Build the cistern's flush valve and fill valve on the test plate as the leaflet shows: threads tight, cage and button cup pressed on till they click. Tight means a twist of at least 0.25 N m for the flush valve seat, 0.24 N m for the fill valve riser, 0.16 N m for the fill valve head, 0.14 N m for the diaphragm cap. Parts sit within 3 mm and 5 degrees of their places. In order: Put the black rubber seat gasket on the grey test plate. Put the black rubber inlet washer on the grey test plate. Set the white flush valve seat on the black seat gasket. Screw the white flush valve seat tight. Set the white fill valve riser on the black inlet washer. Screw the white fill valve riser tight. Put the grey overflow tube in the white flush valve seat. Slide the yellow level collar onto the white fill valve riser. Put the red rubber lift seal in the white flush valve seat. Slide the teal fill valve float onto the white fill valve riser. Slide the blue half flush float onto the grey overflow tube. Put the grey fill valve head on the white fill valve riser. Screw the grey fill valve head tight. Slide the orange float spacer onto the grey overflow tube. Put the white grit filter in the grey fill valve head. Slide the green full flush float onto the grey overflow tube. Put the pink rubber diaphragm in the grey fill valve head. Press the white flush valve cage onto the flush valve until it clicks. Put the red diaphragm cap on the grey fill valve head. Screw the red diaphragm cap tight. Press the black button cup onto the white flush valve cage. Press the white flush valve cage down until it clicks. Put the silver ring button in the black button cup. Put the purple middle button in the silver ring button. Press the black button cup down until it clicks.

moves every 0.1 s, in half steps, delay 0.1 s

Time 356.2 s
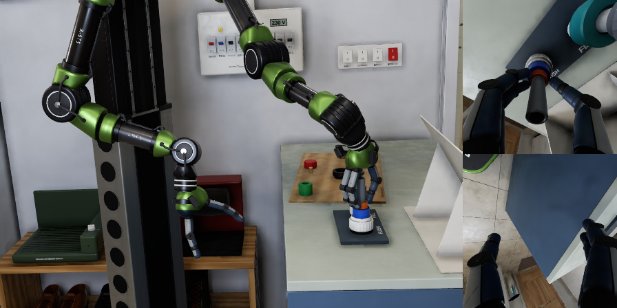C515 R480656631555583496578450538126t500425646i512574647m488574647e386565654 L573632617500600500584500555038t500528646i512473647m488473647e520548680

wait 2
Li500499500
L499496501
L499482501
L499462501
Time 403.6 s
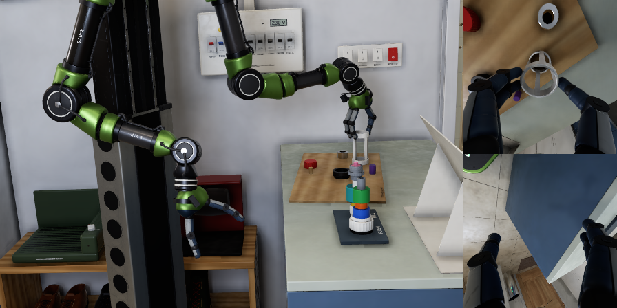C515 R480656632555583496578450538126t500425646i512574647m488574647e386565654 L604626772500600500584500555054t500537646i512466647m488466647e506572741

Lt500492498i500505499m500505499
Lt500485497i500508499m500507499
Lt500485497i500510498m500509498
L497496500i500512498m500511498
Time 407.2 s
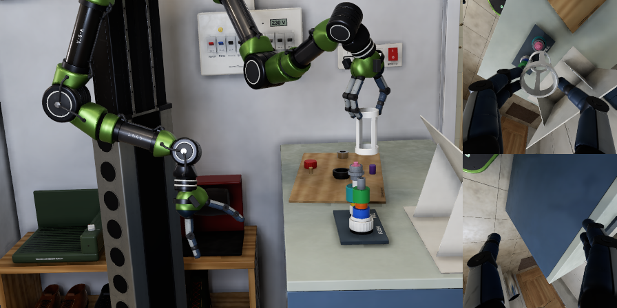C515 R480656631555583496578450538126t500425646i512574647m488574647e386565654 L579578629500600501589500545051t500534645i512465647m488466647e520554689

L474506378
L478522400
L484536434
L491542463
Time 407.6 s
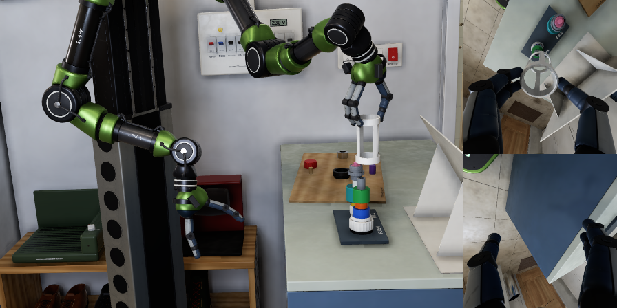C515 R480656631555583496578450537126t500425646i512574647m488574647e386565654 L576581611500600501589500545051t500534645i512465647m488466647e521546678

L496532487
L499518499
hold
hold
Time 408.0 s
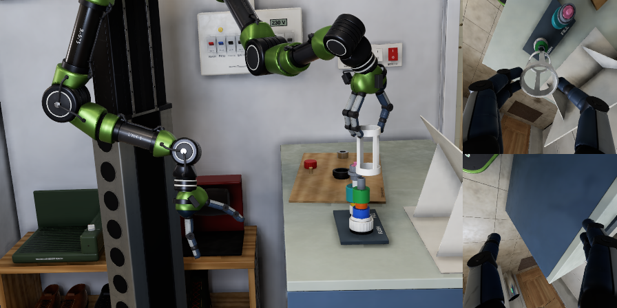C515 R480656631555583496578450538126t500425646i512574647m488574647e386565654 L575585610500600500589500545051t500534645i512465647m488466647e521545677

hold
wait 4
L500498506
hold
hold
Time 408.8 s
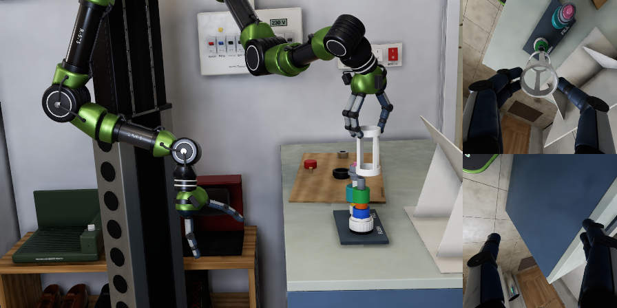C515 R480656631555583496578450538126t500425646i512574647m488574647e386565654 L575585610500600500589500545051t500534645i512465647m488466647e521545677

hold
L494504517
L489510528
L485520541
L485530541499500501500
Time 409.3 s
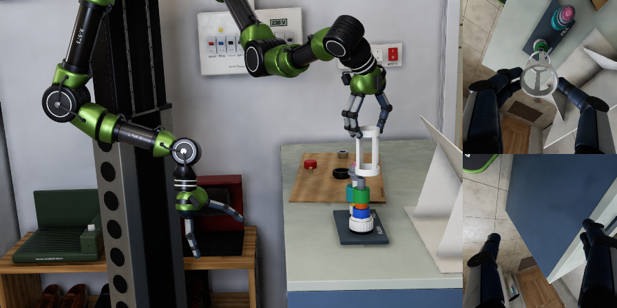C515 R480656631555583496578450537126t500425646i512574647m488574647e386565654 L575586612500600500589500545051t500534645i512465647m488466647e519548680

L487552533
L494570520
L497584508
L499590504
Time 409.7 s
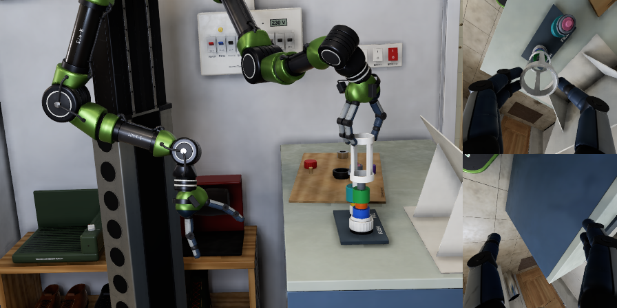C515 R480656631555583496578450538126t500425646i512574647m488574647e386565654 L573596617499600500589501545051t500534645i512465647m488466647e518552684

L499590504
L499586504
L499572504
L499556504
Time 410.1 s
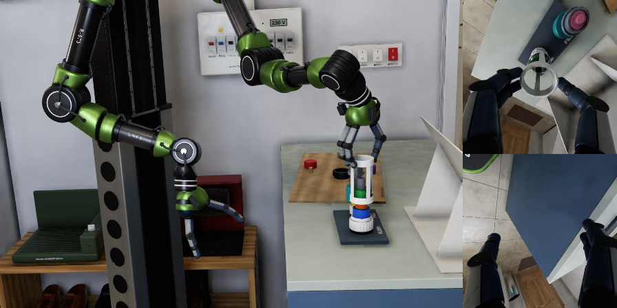C515 R480656631555583496578450537126t500425646i512574647m488574647e386565654 L573608617499600500589501545051t500534645i512465647m488466647e517553685

L497540503
L499532501
L499520501
hold
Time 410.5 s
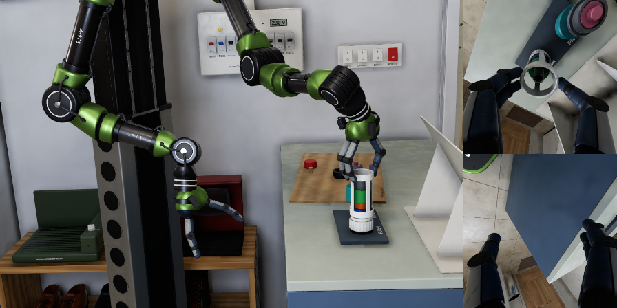C515 R480656631555583496578450538126t500425646i512574647m488574647e386565654 L573616617499600500589501545051t500535645i512465647m488466646e517553685

hold
hold
hold
L500502503t500483496i500515497m500514497
L500504503t500473491i500523494m500522494
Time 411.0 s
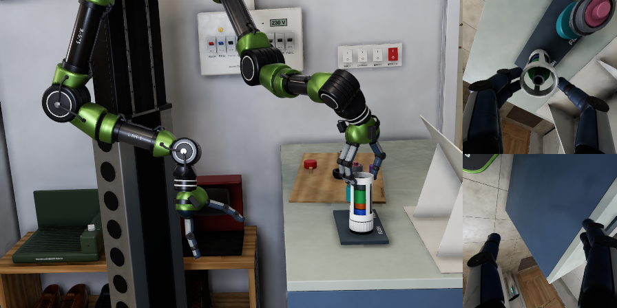C515 R480656631555583496578450538126t500425646i512574647m488574647e386565654 L573616617499600499589501545051t500534645i512465647m488466646e517553685

L500508503t500466488i500528492m500527492
L500510503m500528492
L499512504t500467488i500529491
L500514506
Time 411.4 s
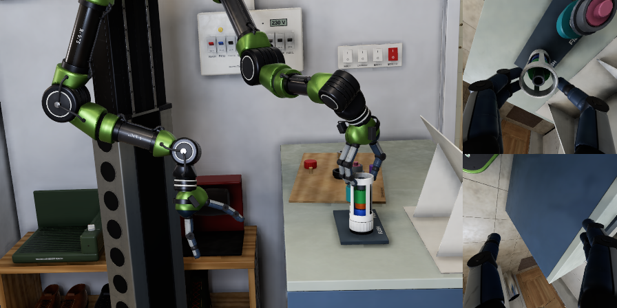C515 R480656631555583496578450538126t500425646i512574647m488574647e386565654 L573617616499600499589501545050t500533644i512466646m488466646e517553685

L500514506
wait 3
L500506506
L500500506
L500496506
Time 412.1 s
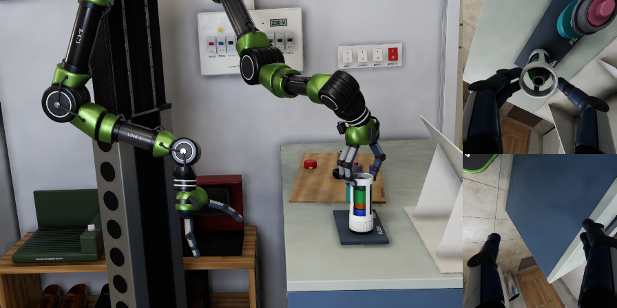C515 R480656631555583496578450538126t500425646i512574647m488574647e386565654 L573617616499600499589501545050t500533644i512466646m488466646e517553685

L500494506
hold
L500494506
hold
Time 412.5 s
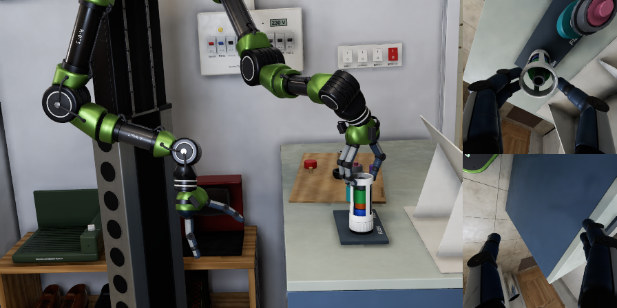C515 R480656631555583496578450537126t500425646i512574647m488574647e386565654 L573617616499600499589501545050t500533644i512465646m488466646e517553685

hold
L501496504t500483496i500515497m500515497
L501498504t500499500i500501500m500501500
Lt500502500i500499500m500499500
L499496504t500503500i500498500m500498500
L499484504t500503500i500497500m500497500
L499468510t500508500i500493500m500493500
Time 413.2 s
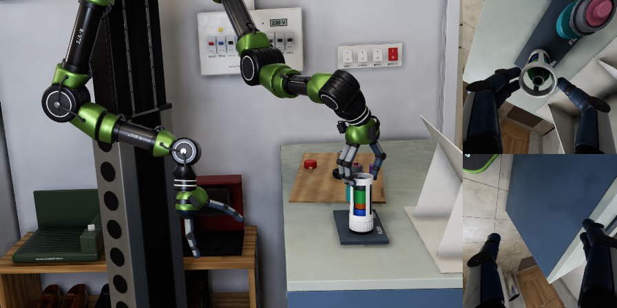C515 R480656631555583496578450538126t500425646i512574647m488574647e386565654 L573616617499600500589501545056t500536645i512462647m488463647e517553685

L496454530t500508501i500493500m500492500
L493448555i500496500m500495500
L489456591500498500500
L486468619t500502500
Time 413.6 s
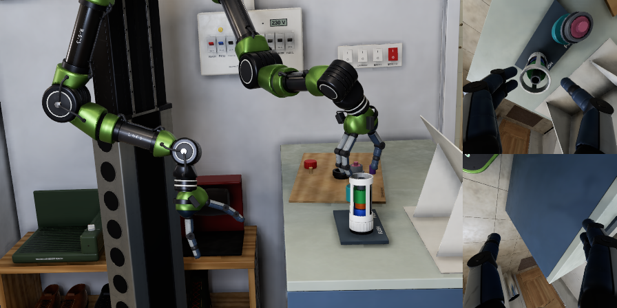C515 R480656631555583496578450538126t500425646i512574647m488574647e386565654 L572609623499600499589501545070t500544645i512456647m488456647e515558691

L484482639t500501500
L482492646501498499500
L484500650
L484504650503496500500
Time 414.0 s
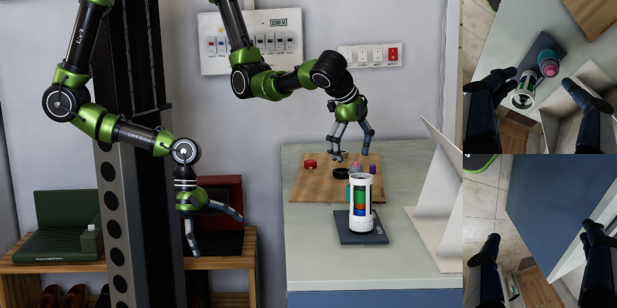C515 R480656631555583496578450538126t500425646i512574647m488574647e386565654 L570607645500600499589500546071t500544645i512456647m488456647e508567708

L484508650
L484512647501496501500
L484514647
L484516647500496500500
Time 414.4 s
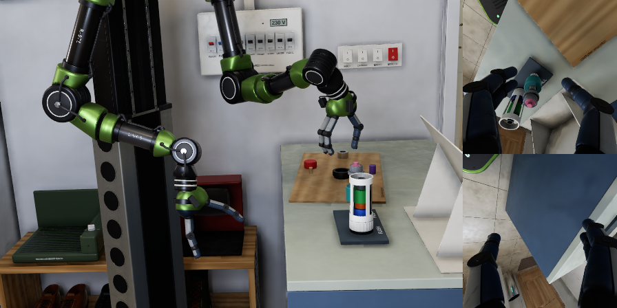C515 R480656631555583496578450538126t500425646i512574647m488574647e386565654 L568609671499600499588501548071t500544645i512456647m488456647e500572725

L484516647501496499500
L484518647501496499500
L484520647501496499500
L484520647
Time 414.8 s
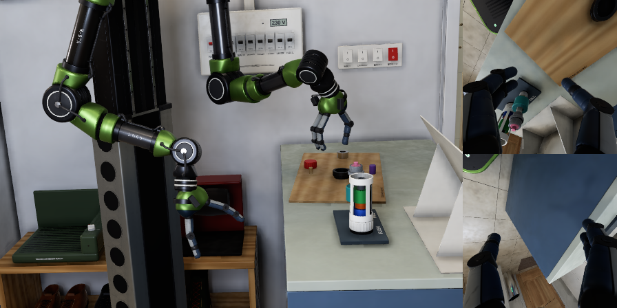C515 R480656631555583496578450538126t500425646i512574647m488574647e386565654 L566612691500600499587501550071t500544645i512456647m488456647e488574739

L482522646501496499500
L482522646501496499500
L484524644501496499500
L485524646501496499500
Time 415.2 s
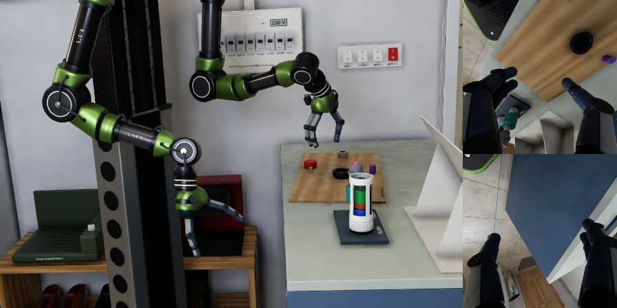C515 R480656631555583496578450538126t500425646i512574647m488574647e386565654 L563615714500600499586501551071t500544645i512456647m488456647e474572746

L486526644
L486528644501496499500
L488530643
L488532643501496499500
